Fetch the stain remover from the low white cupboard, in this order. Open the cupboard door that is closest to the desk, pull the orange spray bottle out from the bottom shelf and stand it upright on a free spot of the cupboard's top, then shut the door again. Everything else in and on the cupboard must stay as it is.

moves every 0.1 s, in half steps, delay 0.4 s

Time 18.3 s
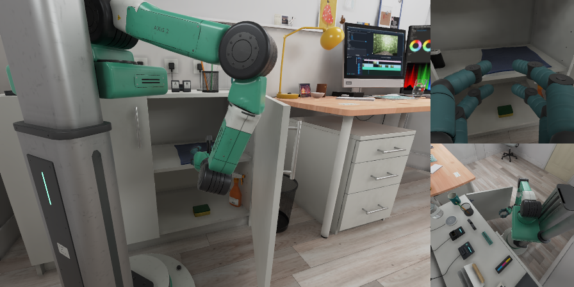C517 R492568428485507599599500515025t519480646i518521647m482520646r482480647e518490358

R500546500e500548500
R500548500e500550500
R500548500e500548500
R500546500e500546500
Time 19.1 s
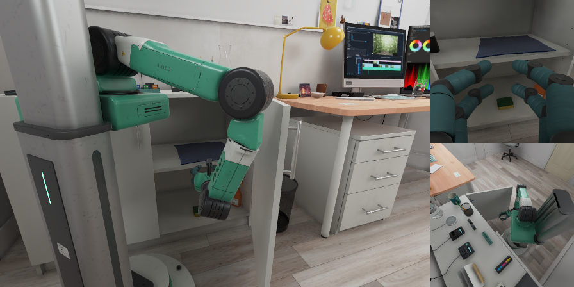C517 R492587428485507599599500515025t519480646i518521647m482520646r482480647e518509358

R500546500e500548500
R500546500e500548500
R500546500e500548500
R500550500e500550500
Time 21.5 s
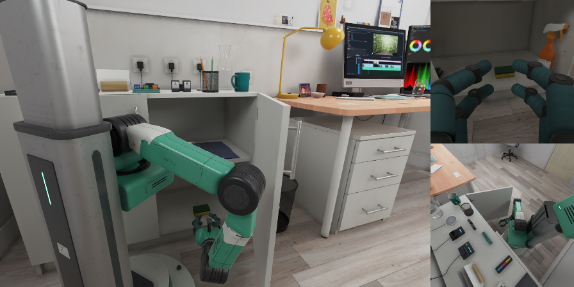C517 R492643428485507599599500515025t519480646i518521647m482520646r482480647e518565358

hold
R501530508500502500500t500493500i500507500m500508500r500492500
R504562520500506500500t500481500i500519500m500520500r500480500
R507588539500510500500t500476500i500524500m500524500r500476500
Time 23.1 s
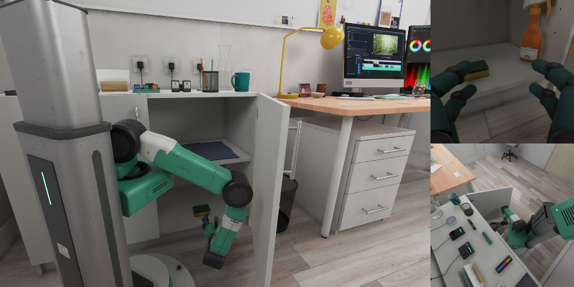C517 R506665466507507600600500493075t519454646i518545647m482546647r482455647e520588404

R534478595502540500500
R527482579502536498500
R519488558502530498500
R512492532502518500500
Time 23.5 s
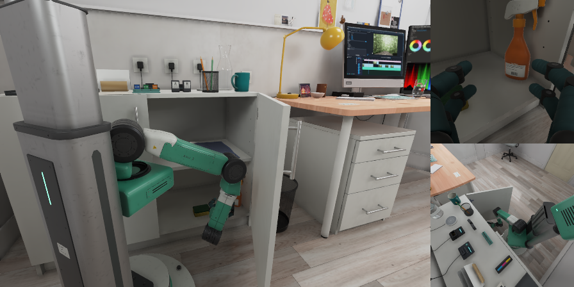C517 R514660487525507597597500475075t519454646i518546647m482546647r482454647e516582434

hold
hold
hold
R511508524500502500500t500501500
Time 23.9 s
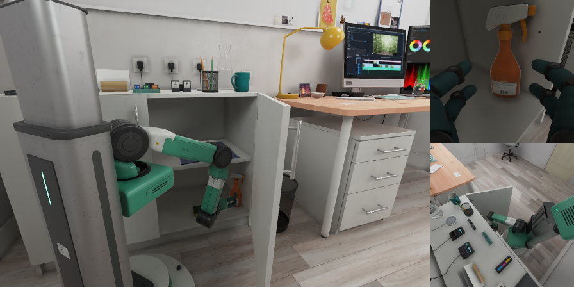C517 R520656503546506589589500454075t519454646i518546647m482546647r482454647e503579457

R525514548t500505500i500493500m500493500r500506500
R536518573500502500500t500502500i500498500m500498500r500502500
R543516578500502500500t500506500i500491499m500492499r500508499
R541512578t500499500i500501500m500501500r500499500
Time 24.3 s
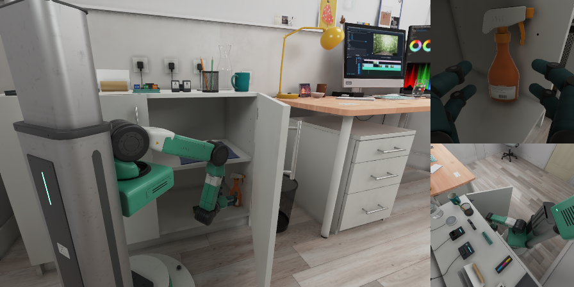C517 R521656504549505587587500451075t519454646i518546647m482546647r482454647e501578460

R538506564i500502500
R530502551498502500500
R521502537
R512500520
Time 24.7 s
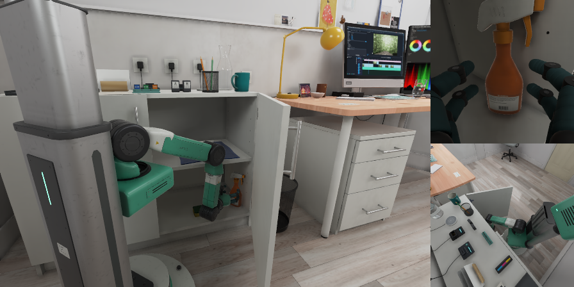C517 R527659516550505586587500450068t519458646i518541647m482542647r482458647e497580463

R505500507500500500500
hold
hold
Rt500505500i500495500m500495500r500505500
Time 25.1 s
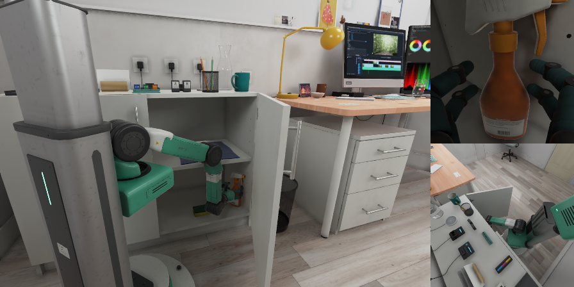C517 R533659527551505586586500449070t519457646i518543647m482543647r482457647e494581465

hold
Rt500505500i500495500m500495500
Rt500505500i500495500m500495500r500505500
Rt500505500i500495500m500495500r500505500
Rt500505500i500495500m500500499r500505500
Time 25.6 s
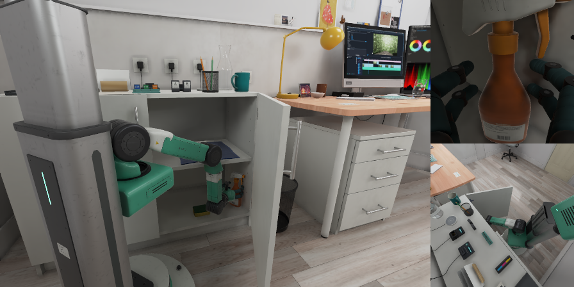C517 R534659528551505586586500449069t519457646i518542647m482542647r482457647e494582465

Rt500505500i500495500m500501500r500505500
Rt500505500i500495500r500500499
Rt500505500i500495500
Rt500505500i500495500
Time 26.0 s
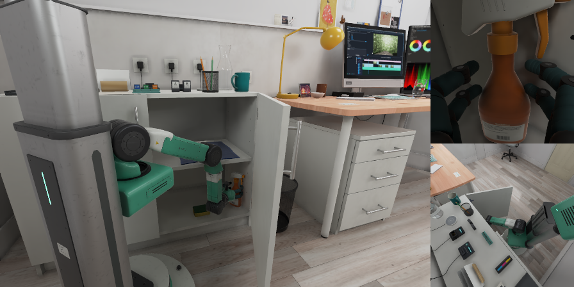C517 R534659528551505586586500449056t519464646i518536647m482538647r482464647e494582465

Rt500505500i500495500
Rt500505500i500495500
Rt500505500i500495500
Rt500505500i500495500
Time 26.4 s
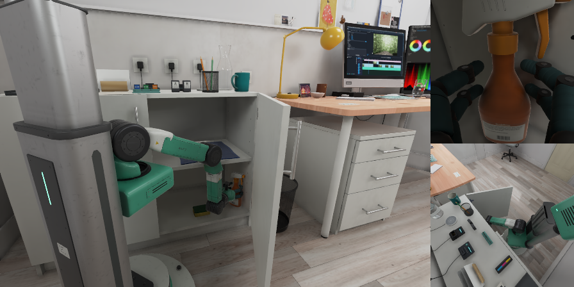C517 R534659528551505586586500449044t519470646i518530647m482539647r482465646e494582465

Rt500505500i500495500
Rt500505500i500495500
Rt500505500i500500499
Rt500504499i500493498m500493499r500507500
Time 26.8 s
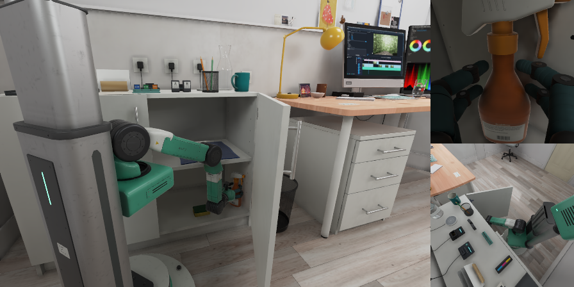C517 R534659528551505586586500449032t519477646i518525647m482539647r482464646e494582465

Rt500511495i500482493m500481496r500518497
Rt500517492i500472488m500471493r500527493
Rt500518491i500471487m500471492r500528492
Rt500512495i500480493m500481497r500519496
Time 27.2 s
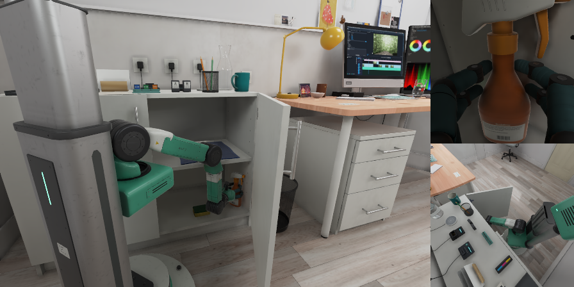C517 R534659528551505586586500449025t519481647i518523647m482539647r482464646e494582465

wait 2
R497486492m500481496
R489470484500498500500
R478454469502492498500
R465452454502486498500t500514494i500477491m500478495r500521494
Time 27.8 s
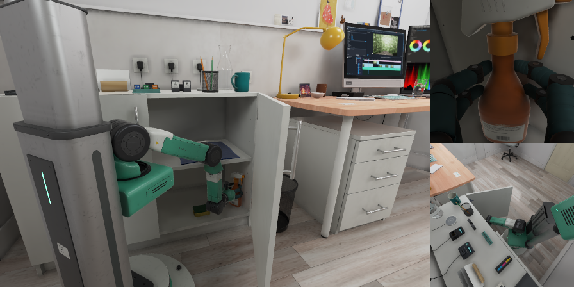C517 R534659528551505586586500449023t518482646i518521646m482536646r482467646e494582465

R448454436502474498500t500516493i500475489m500475494r500524493
R434456429502462500500t500518492i500472488m500472493r500527492
R428460430502452502500
R428466438502450502500
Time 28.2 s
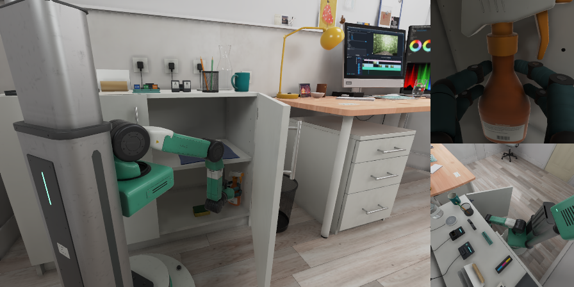C517 R531654524548505587588500452023t518482646i518521646m482536646r482467646e496576466

R429472446500448500500m500473493
R427478448500448498500
R426484449502448498500
R423490447502448500500
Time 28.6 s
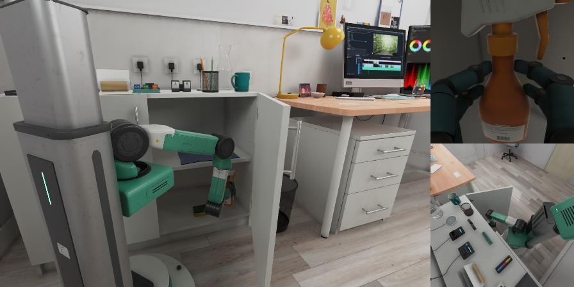C517 R517647511525505597597500475022t518482646i518520646m482536646r482467646e507569457

R421494445500448500500
R421496443500446500500
R418498442500446500500
R420500439500448500500
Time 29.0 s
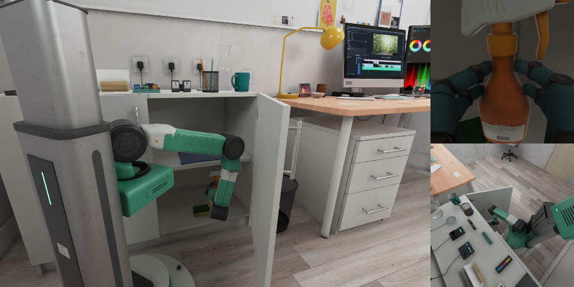C517 R502643501492505600600500508022t518482646i518520646m482536646r482467646e516565445

R419498436500448500500
R419498434500448500500
R420496431500448500500
R422492427500448500500
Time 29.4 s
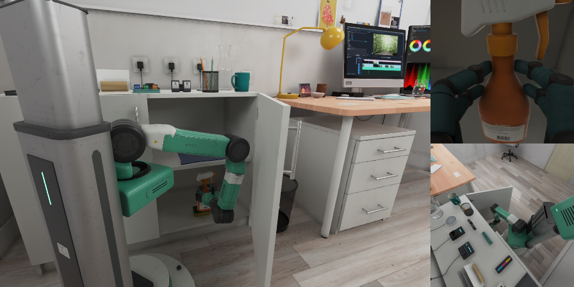C517 R486642490459505591591500541022t518482646i518520646m482536646r482467646e520564437

R423486423500446500500
R426482418500446500500
R429476411500448500500
R434472406500450500500
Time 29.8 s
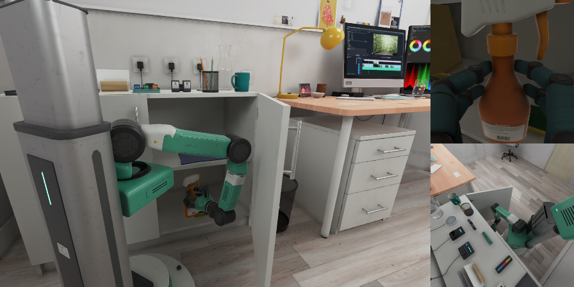C517 R469642477432505573573500569022t518482646i518520646m482536646r482467646e521564435

R442470407500454500500
R452470413500458500500
R462474428500468500500
R473480442500476500500
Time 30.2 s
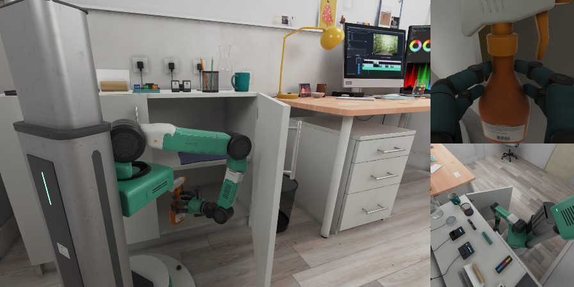C517 R455638460411505546546500589022t518482646i518520646m482536646r482467646e521561436

R483488464500486500500
hold
hold
R500500500500498500500
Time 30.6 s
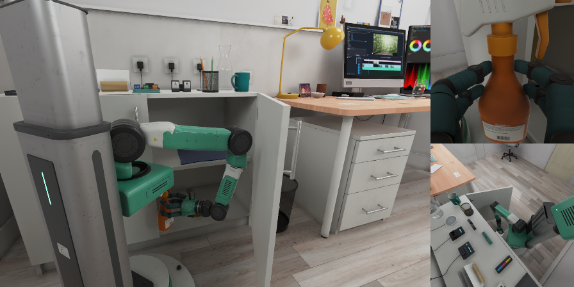C517 R446633444403506523523500597022t518482646i518520646m482536646r482467646e522556436

hold
R500498500
R500492500
R500484500e502486498
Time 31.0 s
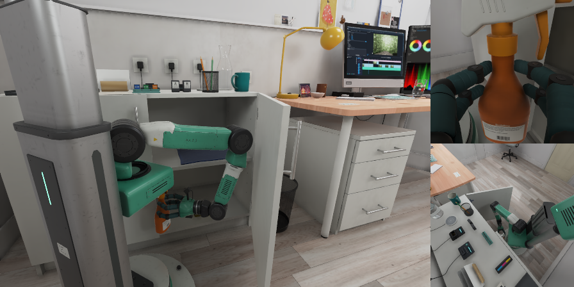C517 R444632441402506519519500598022t518482646i518520646m482536646r482467646e522555436

R500478500e502478498
R500470500e500472498
R500464500i499473489m499473493r499527492e500466498
R500458500e500458500
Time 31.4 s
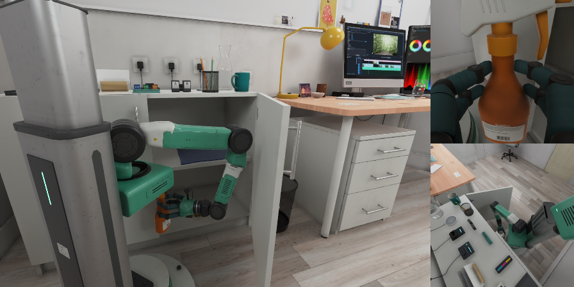C517 R444632441402506518518500598022t518482646i518520646m482536646r482467646e522555436

R500452500e500456500
R500444500e502444498
R500440500e502442498
R500446500e500448500
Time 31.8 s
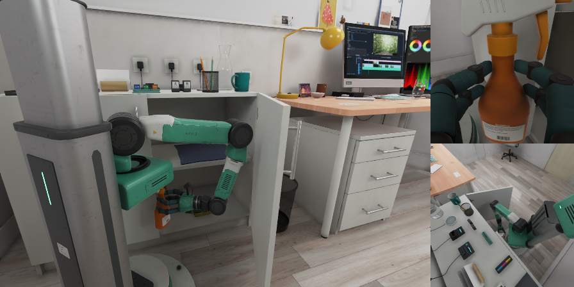C517 R444626441402506518518500598022t518482646i518520646m482536646r482467646e522549436

R500448500e500450500
R500452500e500454500
R500454500e500456498
R500452500e500454498
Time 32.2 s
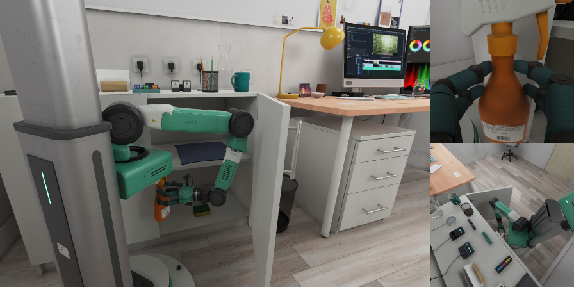C517 R444615441402506518518500598022t518482646i518520646m482536646r482467646e522539436

R500450500e500452498
R500448500e500450498
R500450500e500452500
R500454500e500456500
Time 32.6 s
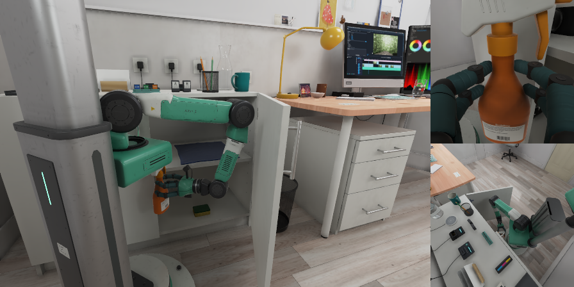C517 R444606441402506518518500598022t518482646i518520646m482536646r482467646e522530436

R500458500t501517493i499473489m499473493r499527492e500460500
R500460500i499473489m499473493r499527492e500462498
R500454500i499473489m499473493r499527492e500456498
R500450500i499473489m499473493r499527492e500450498
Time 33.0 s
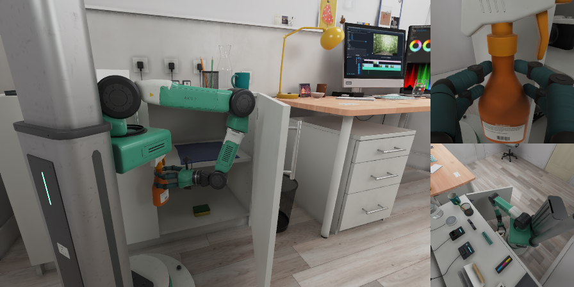C517 R444596441402506518518500598022t518482646i518520646m482536646r482467646e522520436

R500446500i499473489m499473493r499527492e500448500
R500448500i499473489m499473493r499527492e500450500
R500452500i499473489m499473493r499527492e500454498
R500450500i499473489m499473493r499527492e500452498
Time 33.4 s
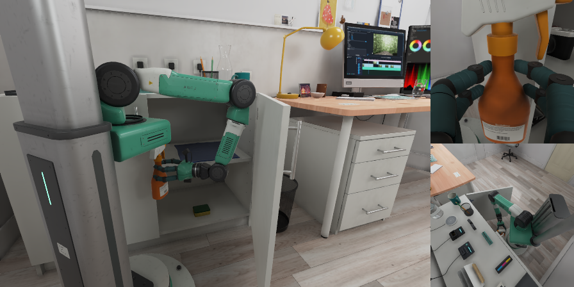C517 R444588441402506518518500598022t519482646i518520646m482536646r482467646e522512436

R500448500i499473489m499473493r499527492e500450498
R500444500i499473489m499473493r499527491e500446498
R500446500i499473489m499473493r499527491e500448498
R500448500i499473489m499473493r499527492e500448498
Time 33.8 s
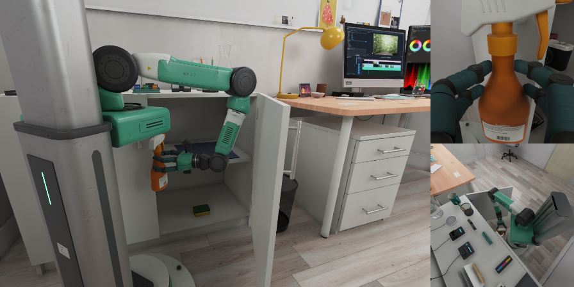C517 R444579441402506518518500598022t519482646i518520646m482536646r482467646e522503436

R500448500i499473489m499473493r499527492e500450498
R500450500i499473489m499473493r499527492e500452498
R500450500i499473489m499473493r499527492e500452498
R500448498i499473489m499473493r499527492e500450500
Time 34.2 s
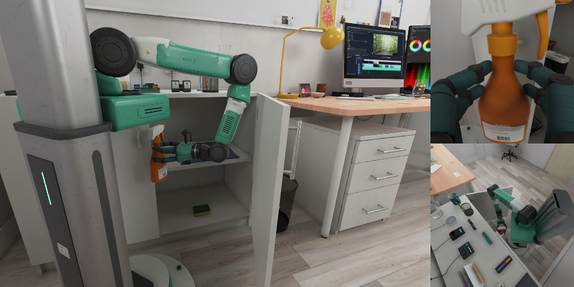C517 R444568441402506518518500598022t519482646i518520646m482536646r482468646e522493436

R500450500i499473489m499473493r499527492e500450500
R500450500i499473489m499473493r499527492e500450500
R500450500i499473489m499473493r499527492e500450500
R500448500i499473489m499473493r499527492e500450498
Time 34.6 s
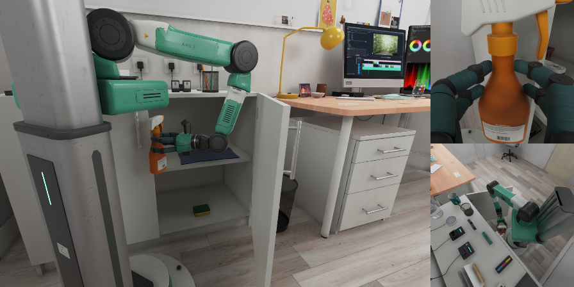C517 R444559441402506518518500598022t519482646i518520646m482536646r482468646e522483436

R500448500i499473489m499473493r499527492e500450498
R500446500i499473489m499473493r499527492e500448500
R500450500i499473489m499473493r499527492e500452500
R500452500i499473489m499473493r499527492e500454500
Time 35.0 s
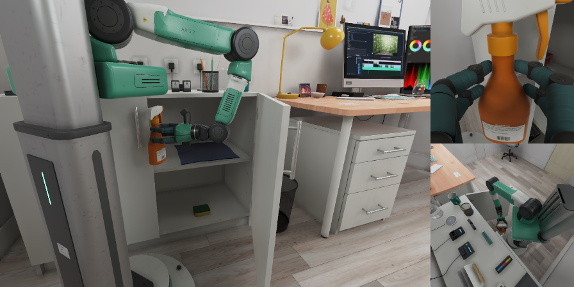C517 R444549441402506518518500598022t519482646i518520646m482536646r482468646e522473436

R500458500i499473489m499473493r499527492e500458498
R500462500i499473489m499473493r499527492e500464498
R500470500i499473489m499473493r499527491e500472498
R500478500e500480498
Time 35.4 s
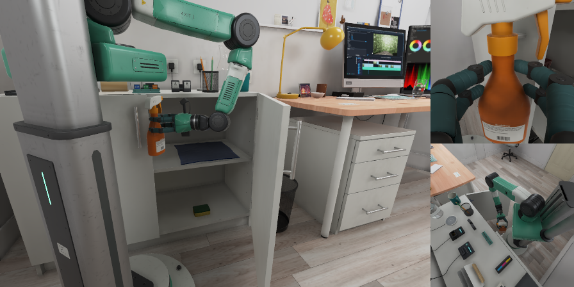C517 R444540441402506518518500598022t519482646i518520646m482536646r482468646e522464436

R500488500
hold
hold
hold
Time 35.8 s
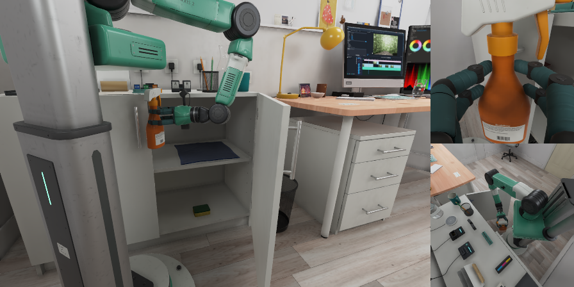C517 R444533441402506518518500598022t519482646i518520646m482536646r482468646e522457436

hold
R502466500500498500500
R502432500500496500500
R504398499500494500500
R502384500500492502500
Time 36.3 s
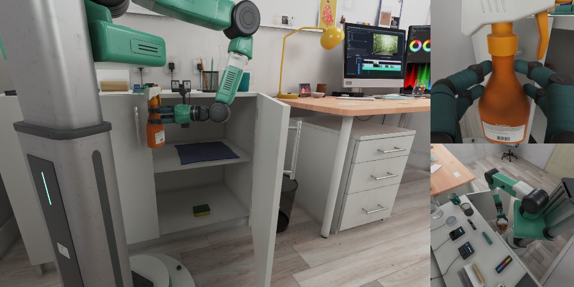C517 R444533441402506518518500598022t519482646i518520646m482536646r482468646e522455436

R498374500500492502500
R489374504500492502500
R476376511500492500500
R460382517500492500500
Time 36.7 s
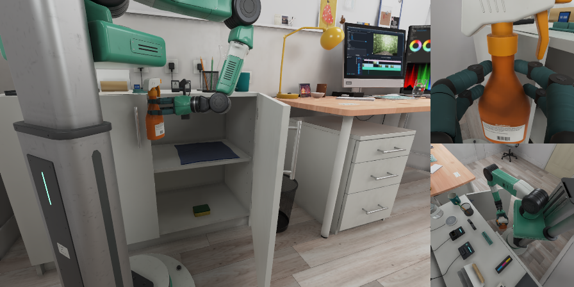C517 R445522441401506516516500599022t519482646i518520646m482536646r482468646e522445437

R444392529500492502500
R433400535500492502500
R425414548500494502500
R419428556500494502500
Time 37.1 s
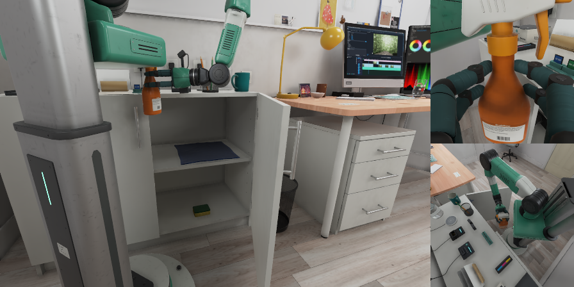C517 R443498441401506511511500599022t519482646i518520646m482536646r482468646e517420440

R412444565500494502500
R407454572500494502500
R404468575
R402478575
